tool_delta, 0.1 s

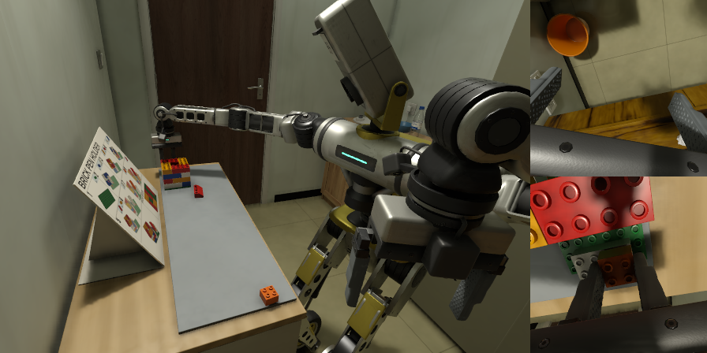R -366 475 1060, 0 100 -1, -92 0 -39, 30. L 177 256 228, 0 100 0, 100 0 -10, 110. Base. Camera 1331, 3 43 90, 100 -6 0

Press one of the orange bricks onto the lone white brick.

R500500510500500500470 L500500500 B500500500
